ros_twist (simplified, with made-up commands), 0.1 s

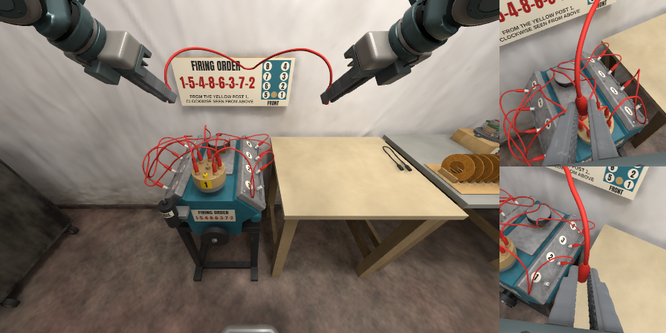R 577 -200 431, 67 24 -71, 34 -94 0, 14. L 578 210 431, 66 -25 -71, -34 -94 0, 14. Base. Head 0 40. Camera 138 3 572, 76 0 -65, 0 -100 0

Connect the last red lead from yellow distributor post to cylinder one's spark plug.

right_twist: {linear: {x: 0.000, y: 0.000, z: 0.000}, angular: {x: 0.00, y: 0.00, z: 0.00}}
right_gripper: {position: 0.000}
left_twist: {linear: {x: 0.000, y: 0.000, z: 0.000}, angular: {x: 0.00, y: 0.00, z: 0.00}}
left_gripper: {position: 0.000}
cmd_vel: {linear: {x: -0.047, y: 0.081}, angular: {z: 0.00}}
head: {pan: 0.00, tilt: 0.00}
